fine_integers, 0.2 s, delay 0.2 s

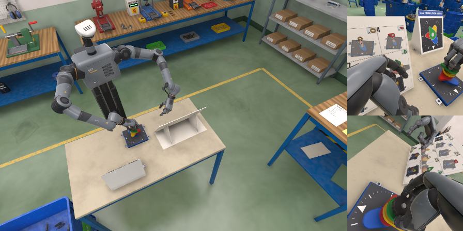R 461 2 126, -1 0 -100, 36 93 0, 39, tips 16 18 124, 26 75 125, 6 72 124, -14 43 56. L 489 267 172, -36 -56 -74, -90 41 12, 43, tips 17 -6 123, 27 -87 125, 6 -43 75, -13 -40 67. Base. Camera 1440 -241 1415, -53 35 -77, 59 81 -4
46063,157,12576,-5668,-30758,37,3884,1634,1808,12359,2607,7473,12466,560,7210,12430,-1355,4275,5638,48929,26710,17211,13695,-20257,3754,4254,1674,-597,12344,2718,-8660,12483,560,-4343,7456,-1308,-3999,6673,0,0,0

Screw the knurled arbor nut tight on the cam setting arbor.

45824,59,12639,-8202,-30208,29,2379,2041,3942,11944,2508,6392,12268,560,6326,12202,-1336,4285,5640,48896,26803,17209,13692,-20255,3769,4233,1660,-546,12347,2769,-8737,12481,560,-4345,7467,-1312,-3999,6684,-1,0,-4
